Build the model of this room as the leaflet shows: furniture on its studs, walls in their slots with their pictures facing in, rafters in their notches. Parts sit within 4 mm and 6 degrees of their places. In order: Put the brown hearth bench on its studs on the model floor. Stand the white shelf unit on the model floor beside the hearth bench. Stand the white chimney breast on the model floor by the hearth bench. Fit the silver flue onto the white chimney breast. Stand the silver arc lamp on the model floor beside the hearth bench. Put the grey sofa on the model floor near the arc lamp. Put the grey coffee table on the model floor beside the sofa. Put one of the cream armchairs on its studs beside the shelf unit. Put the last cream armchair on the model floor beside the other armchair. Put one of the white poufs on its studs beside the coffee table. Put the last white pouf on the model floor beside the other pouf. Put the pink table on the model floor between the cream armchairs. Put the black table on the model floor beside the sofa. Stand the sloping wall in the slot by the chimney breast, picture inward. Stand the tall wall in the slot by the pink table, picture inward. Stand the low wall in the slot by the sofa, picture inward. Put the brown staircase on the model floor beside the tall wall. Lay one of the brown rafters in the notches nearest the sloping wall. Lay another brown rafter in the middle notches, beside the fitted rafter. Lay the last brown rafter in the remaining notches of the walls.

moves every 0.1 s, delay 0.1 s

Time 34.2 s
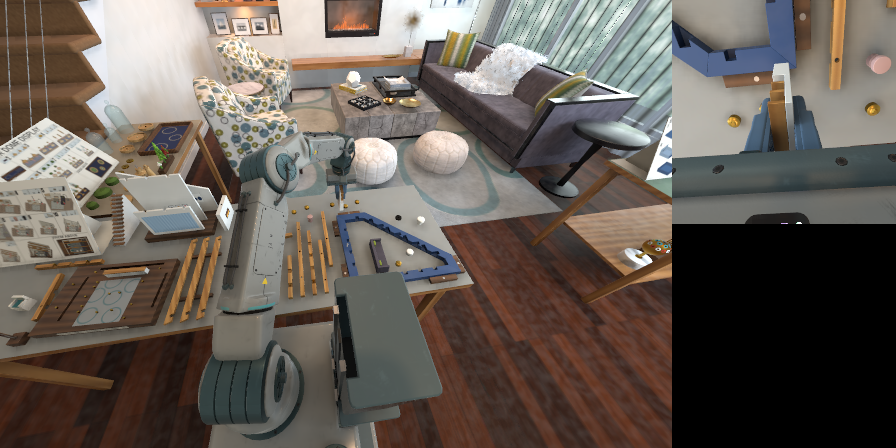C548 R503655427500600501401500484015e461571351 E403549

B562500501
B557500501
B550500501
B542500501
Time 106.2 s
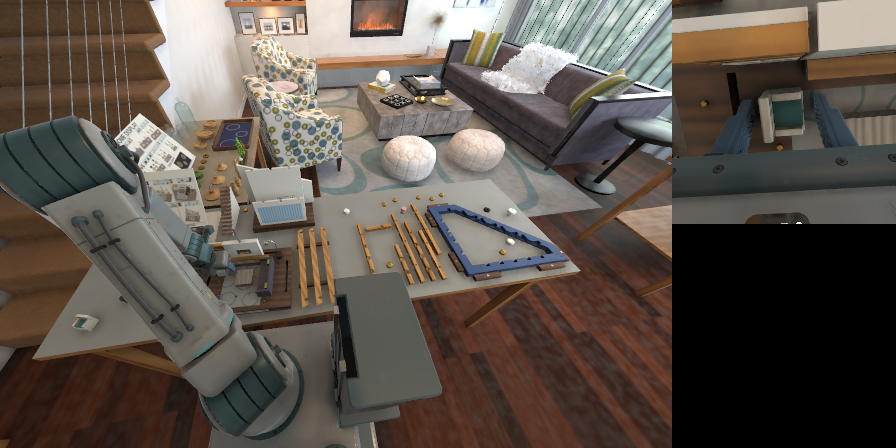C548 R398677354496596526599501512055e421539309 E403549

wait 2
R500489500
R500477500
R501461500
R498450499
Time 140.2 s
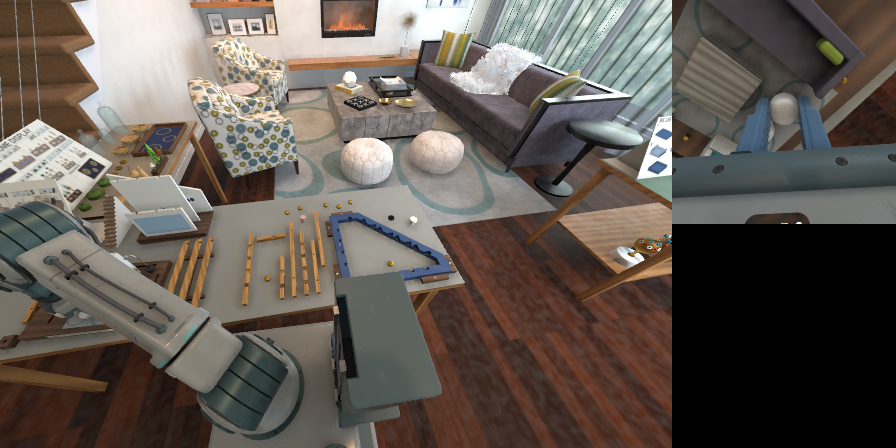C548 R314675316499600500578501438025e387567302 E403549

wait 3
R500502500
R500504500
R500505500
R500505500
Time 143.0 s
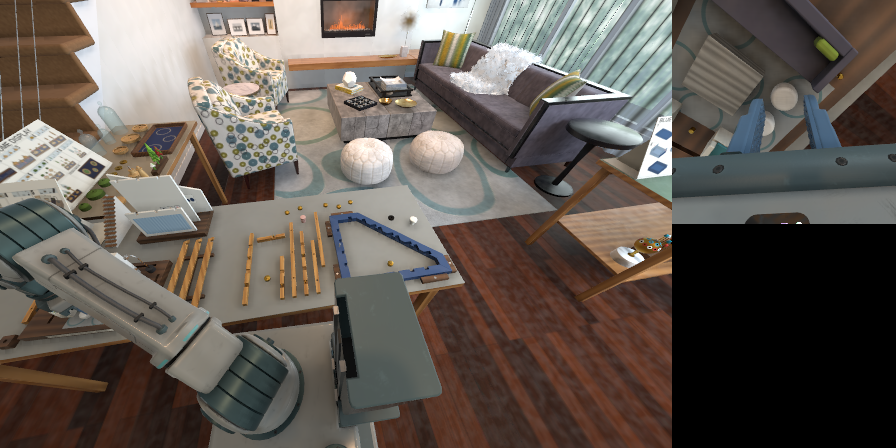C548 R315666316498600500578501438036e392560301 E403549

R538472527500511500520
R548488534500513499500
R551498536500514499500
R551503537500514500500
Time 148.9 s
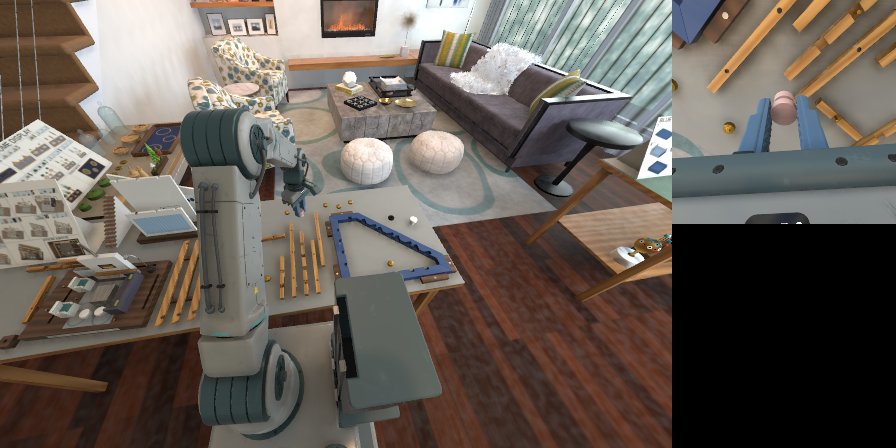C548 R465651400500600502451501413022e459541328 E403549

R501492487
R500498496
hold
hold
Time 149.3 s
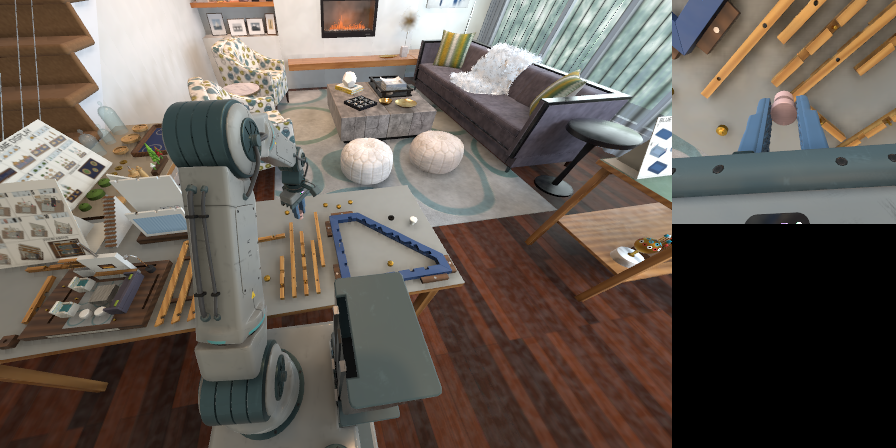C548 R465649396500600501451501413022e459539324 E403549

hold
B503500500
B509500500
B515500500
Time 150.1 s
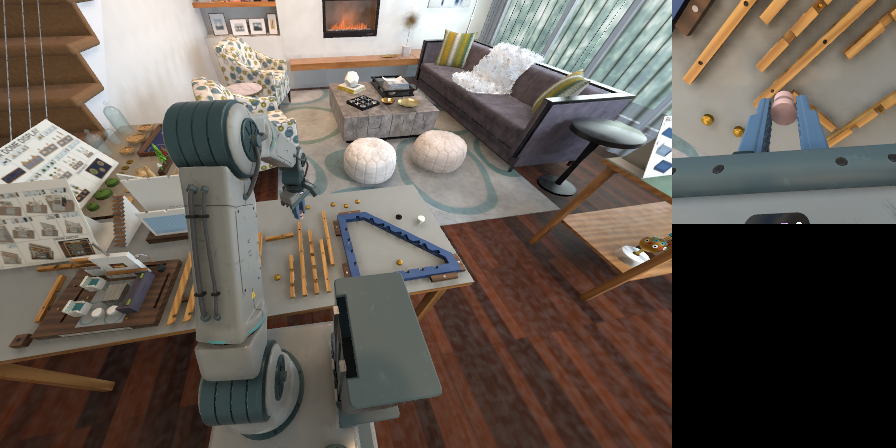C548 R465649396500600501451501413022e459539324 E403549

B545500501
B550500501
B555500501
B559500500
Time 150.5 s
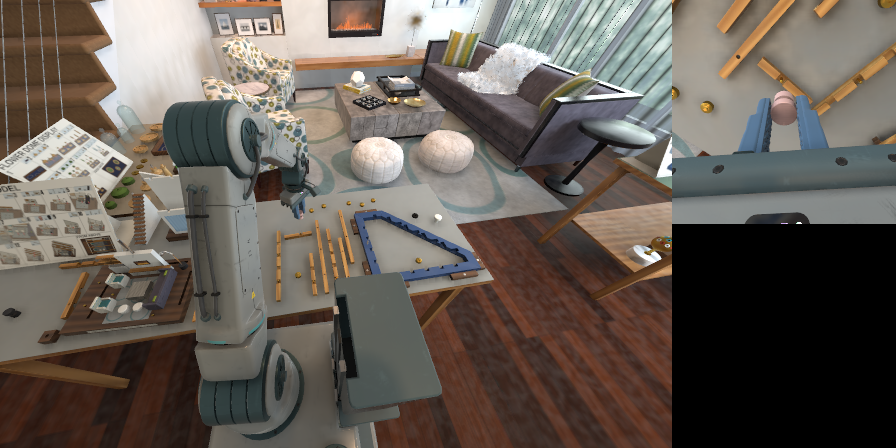C548 R465649396500600501451501413022e459539324 E403549

B562500500
B565500500
B569500501
B571500501
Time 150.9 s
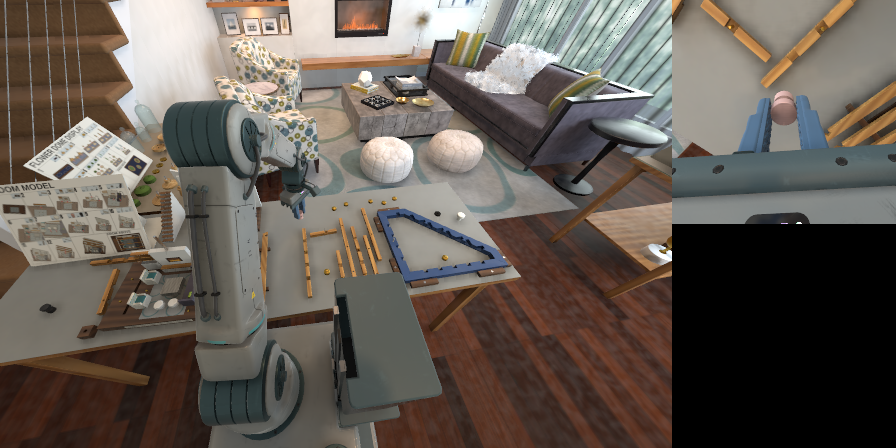C548 R465649396500600501451501413022e459539324 E403549

B573500501
B574500501
B575500500
B575500500
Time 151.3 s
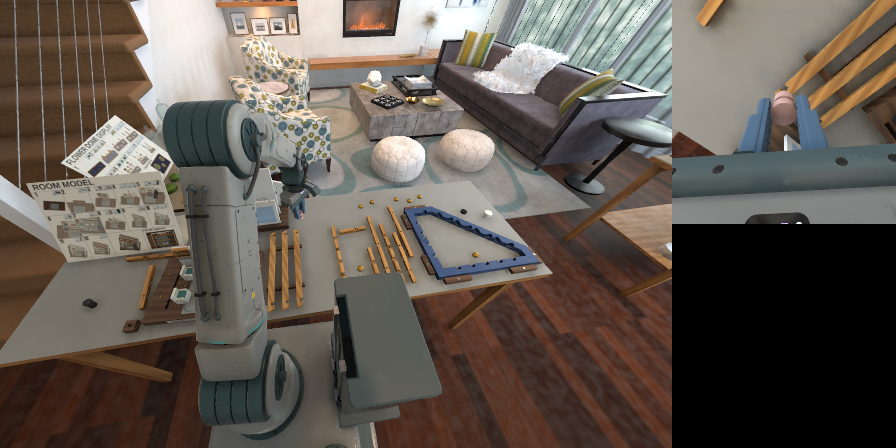C548 R465649397500600501451501413022e459539324 E403549

B575500500
B573500501
B572500501
B570500501
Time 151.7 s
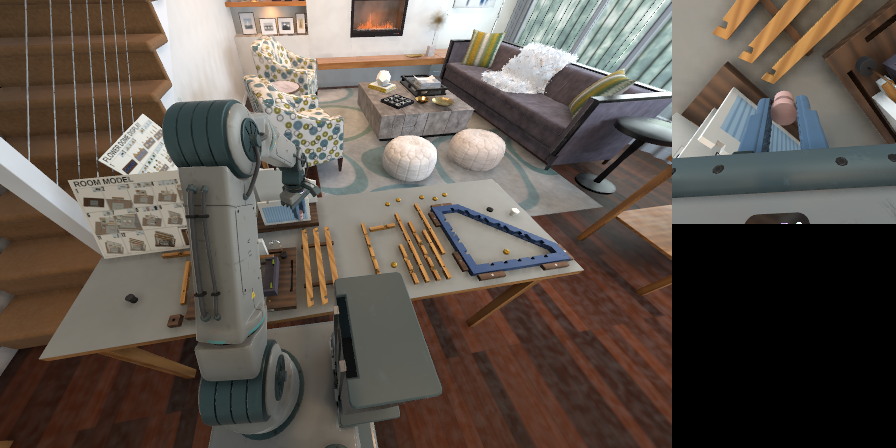C548 R465649397500600501451501413022e459539324 E403549

B568500501
B564500501
B560500500
B557500500
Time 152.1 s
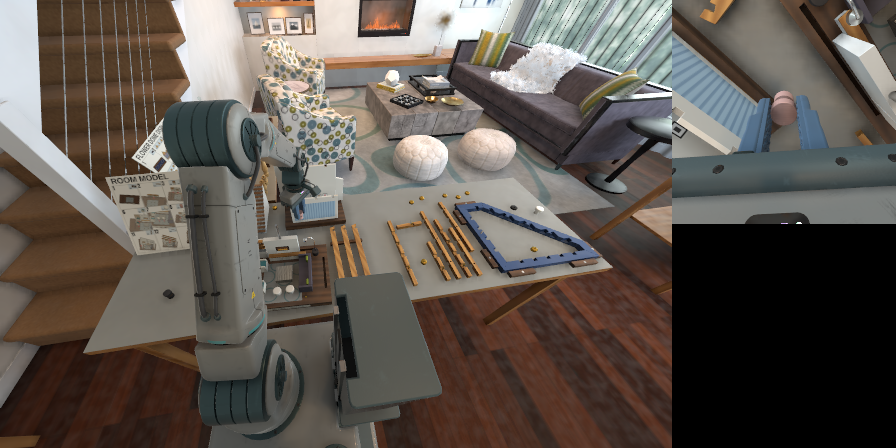C548 R465649397500600501451501413022e459539325 E403549

B553500500
B547500500
B542500500
B537500500
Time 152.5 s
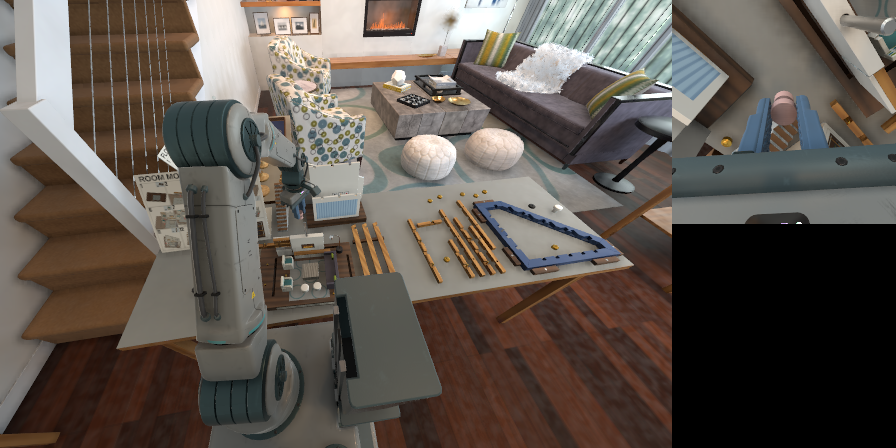C548 R465649397500600501451501413022e459539324 E403549

B531500500
B525500501
B519500501
B512500500
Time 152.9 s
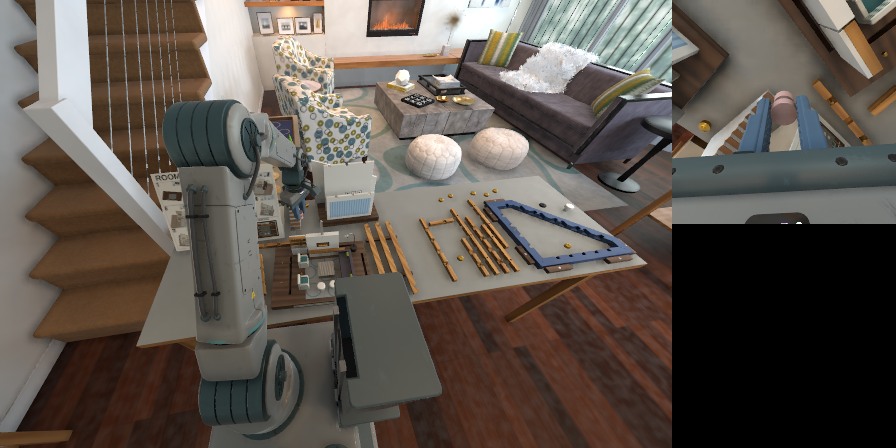C548 R465649397500600501451501413022e459539325 E403549

B506500500
hold
hold
R500494496500502500500
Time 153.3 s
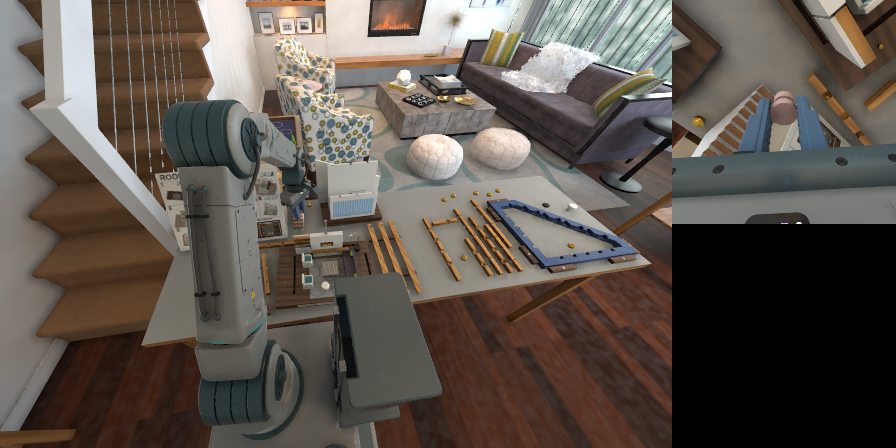C548 R465649397500600501451501413022e459539324 E403549

R501488490500504500500
R503487476500510500500
R505489463500517500500
R506494451500521500500
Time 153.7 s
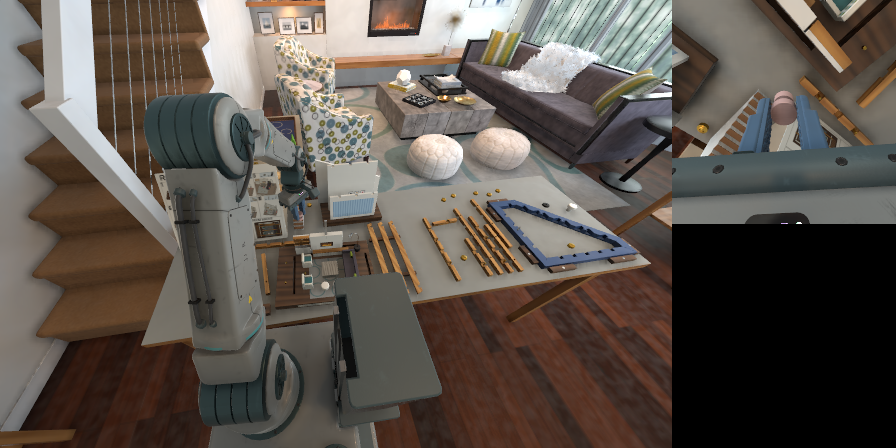C548 R467645387500600501439501421022e459533316 E403549

R508499445499524500500
R508508444499525500500
R507517447499524500500
R506529454500520500500
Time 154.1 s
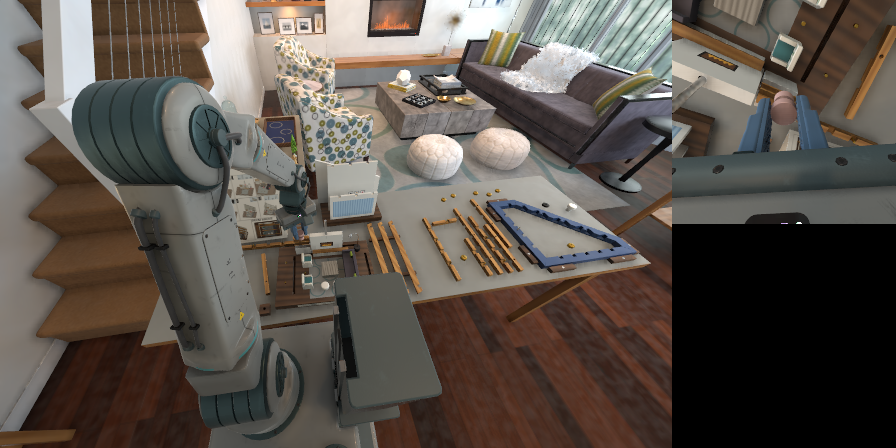C548 R470648364500600501415501447022e459526302 E403549

R505540464500515500500
R503545478499510500500
R502544488499506500500
R501534495
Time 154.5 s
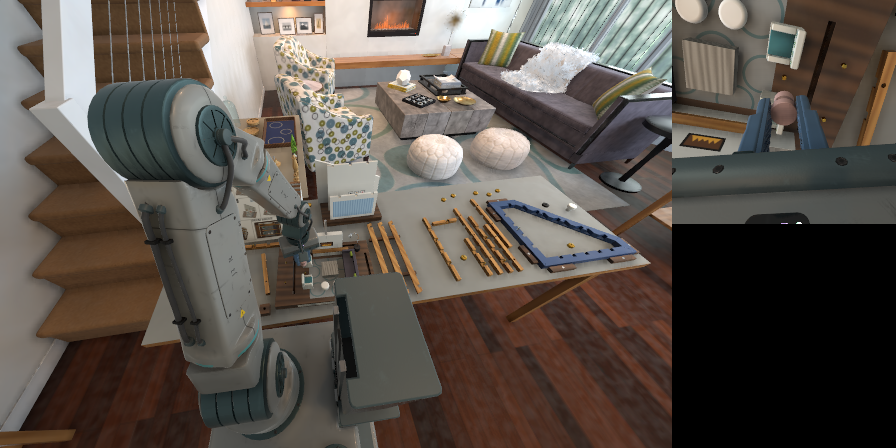C548 R472666353500600500407500462022e459530311 E403549

R500522498
R499510500
R500503500
hold
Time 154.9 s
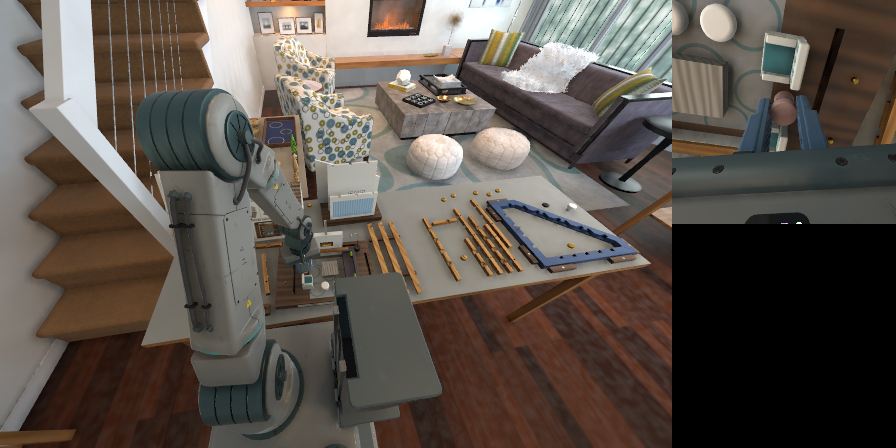C548 R472672353500600501407500463022e460533316 E403549

R500500500
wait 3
R499500500
hold
hold
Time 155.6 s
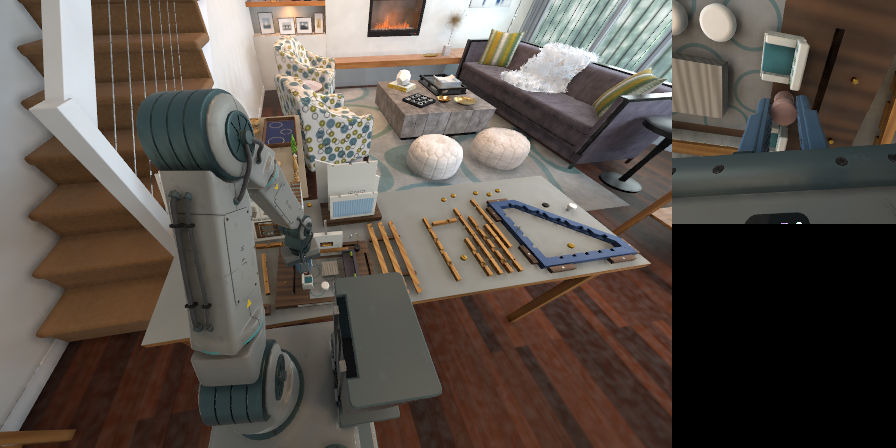C548 R471672353500600501407500463022e460533316 E403549

hold
R500501500
R500503500
R500504500
R500504500
R500505500501500500500
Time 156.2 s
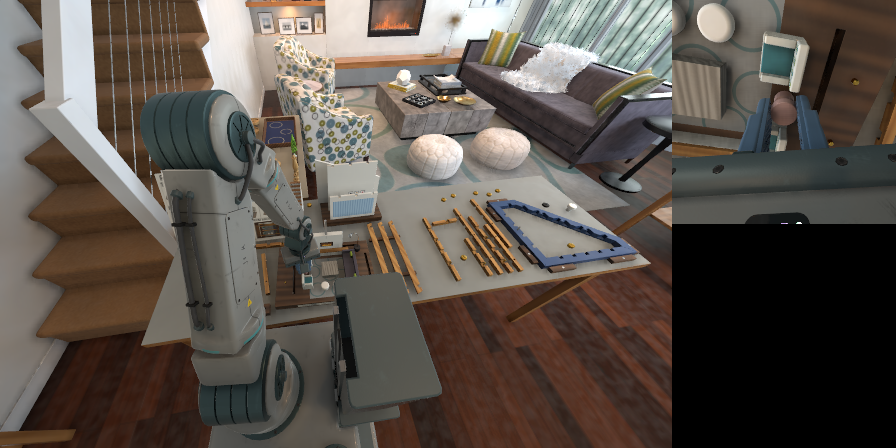C548 R471673353500600500407500463022e460534318 E403549

R501505500
R500505500
R500505500
R500504500
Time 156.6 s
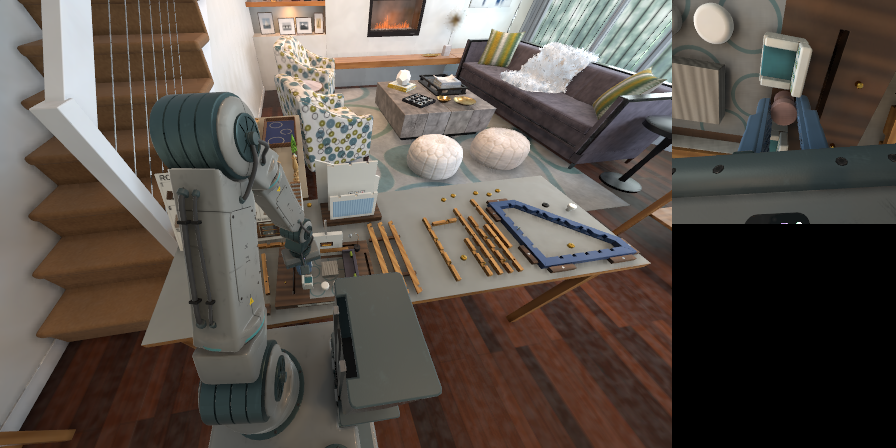C548 R472675353500600501407500463022e461535319 E403549

hold
hold
R500500500
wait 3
R500500500500500500523
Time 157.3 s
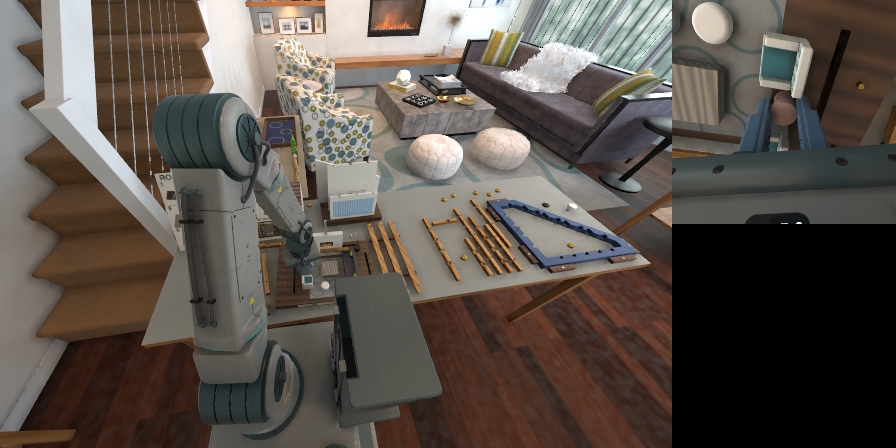C548 R472675353500600501407500463022e461535319 E403549

hold
hold
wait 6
R501500500
hold
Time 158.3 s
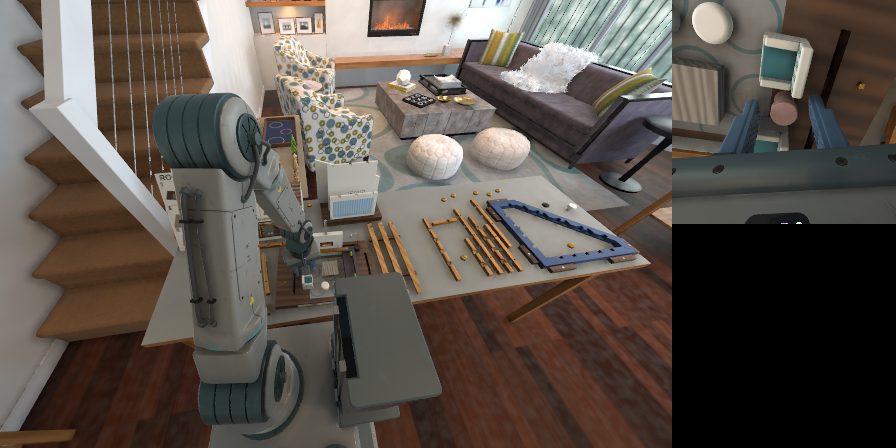C548 R472676353500600501407500463045e461535320 E403549

hold
hold
R499489499
R497477499500499500500
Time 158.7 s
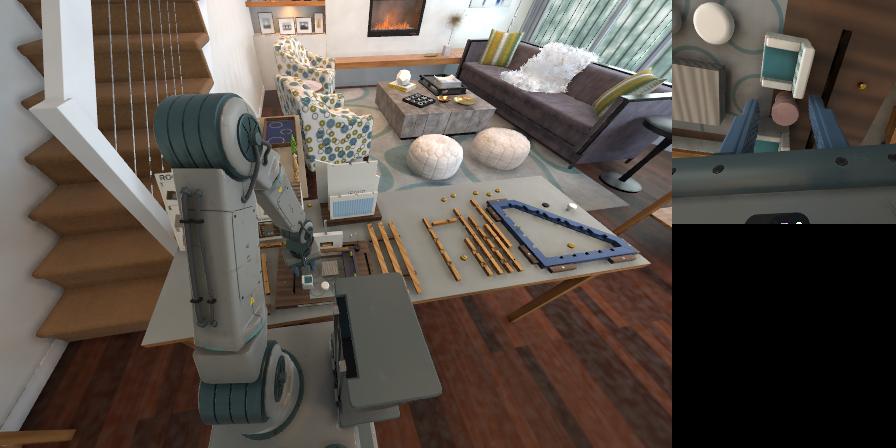C548 R472674353500600501407500463045e461534318 E403549

R486465497500494500500
R471461495500488500511
R455470492500482500500
R444483490500478499500
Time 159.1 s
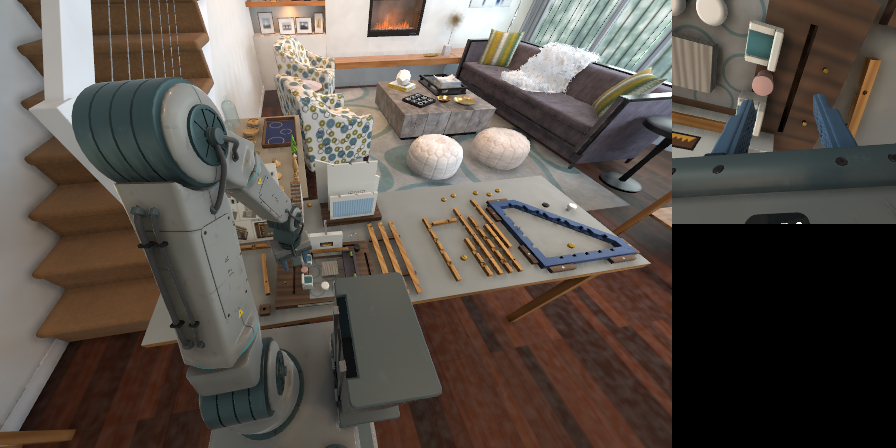C548 R460659351500600502415501448056e455526303 E403549

R439495490499475499500
R437500489499475500500
R438503489500475501500
R438504489500475501500
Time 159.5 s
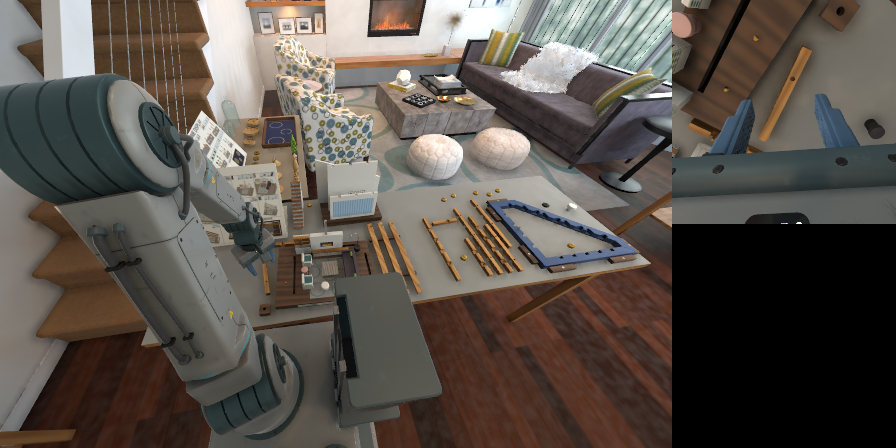C548 R434658346500600501439501421056e447526298 E403549

R438506489500474500500
R438508489500475500500
R440514490500476500500
R446520491499478500500
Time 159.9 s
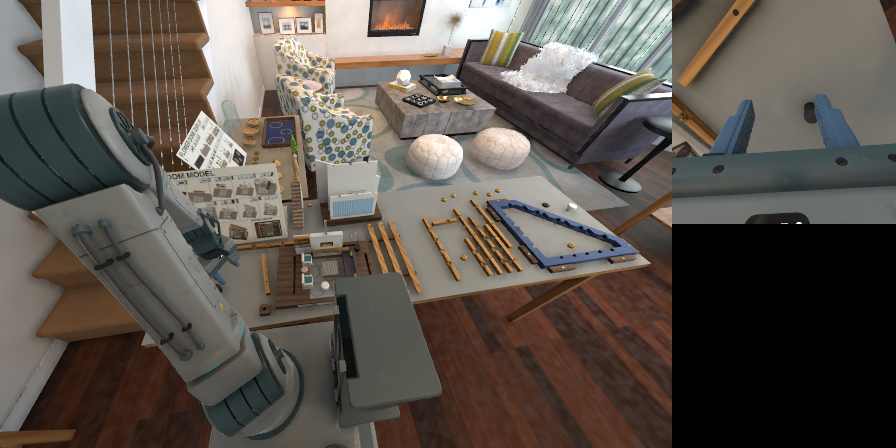C548 R407662341500600501472501404056e435530301 E403549

R463523493499485501500
R480522496500492501500
R493514499
hold
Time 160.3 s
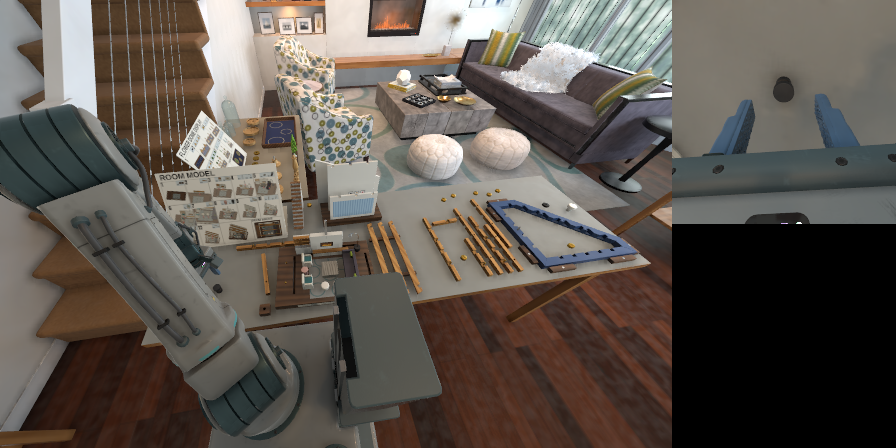C548 R396671338500600501487501401056e426535306 E403549

hold
hold
hold
R500513500500500500494
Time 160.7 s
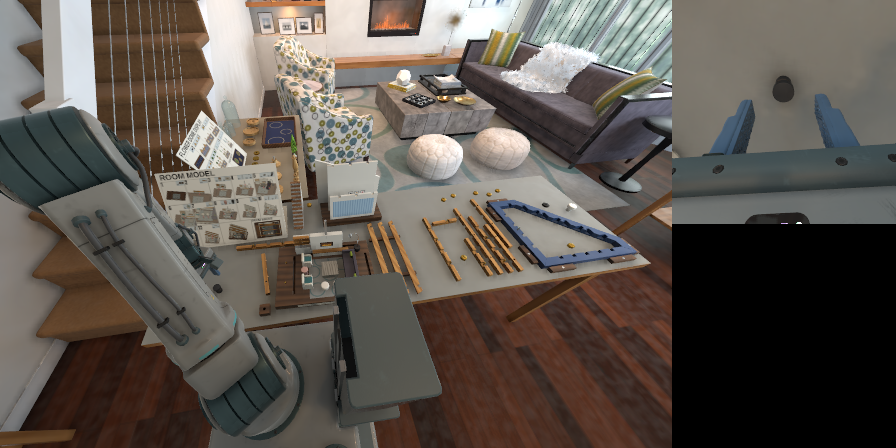C548 R396671338500600501487501401056e426535306 E403549

R501526500
R500528501
R500520501
R500510500
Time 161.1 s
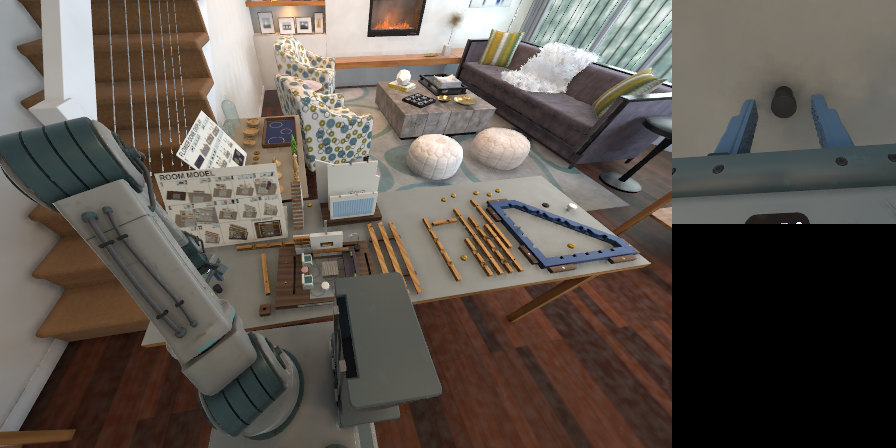C548 R396681339500600501487500401050e421542312 E403549

hold
R500500500
R501500500500500500460
R500500500500500500460
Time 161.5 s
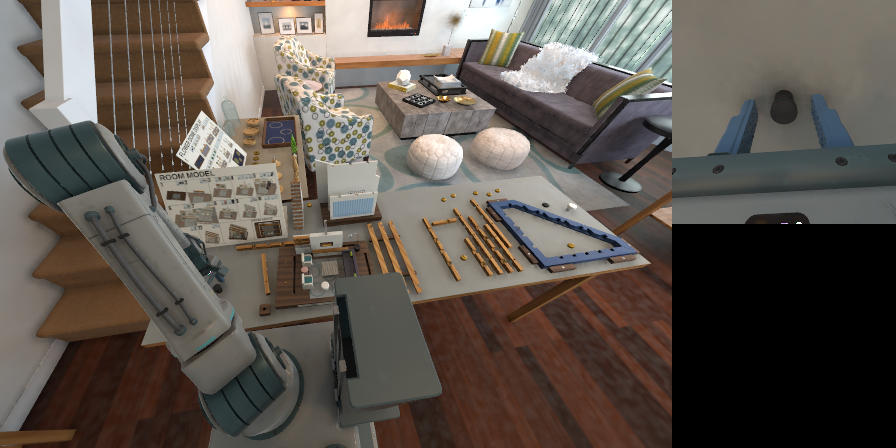C548 R396682339500600501487501401039e420542313 E403549

R500500500500500500462
hold
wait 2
R500491500
R502481500500501500500
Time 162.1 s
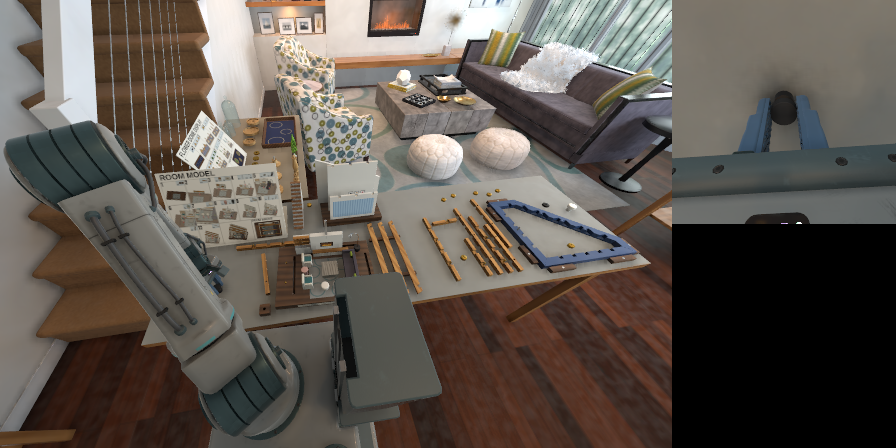C548 R397682339500600501487501401023e421541312 E403549

R511469502500503500500
R522462505500507500500
R537464509500512500500
R548471511500516500500
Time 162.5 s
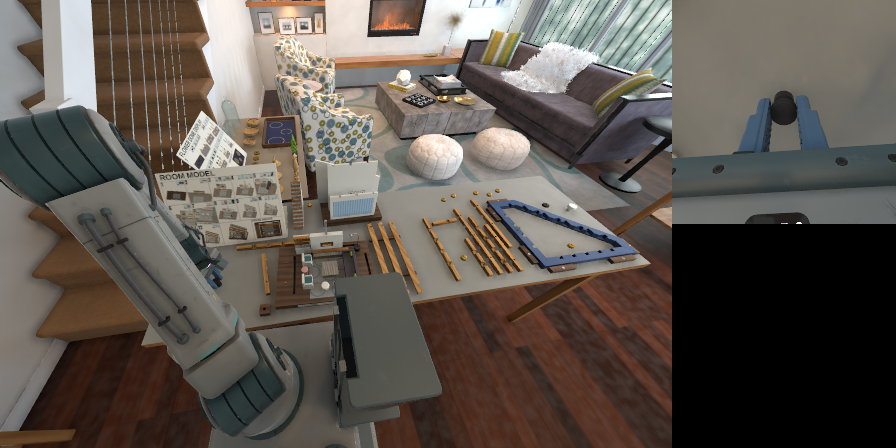C548 R403668340499600501480501402023e433532304 E403549

R555479513499518500500
R558485513499518500500
R559489513500519499500
R559491512500519499500
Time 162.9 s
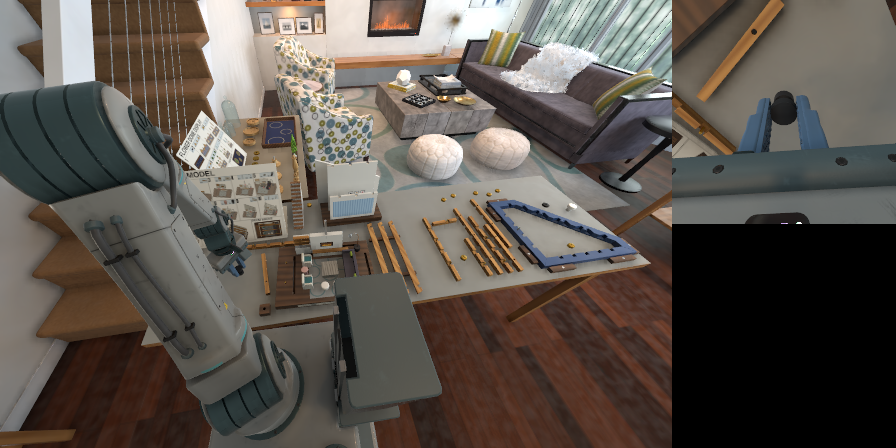C548 R427660346499600501455500411023e446527300 E403549

R559491510500519499500
R560490508500519500500
R560490504500520500500
R561490500500520499500
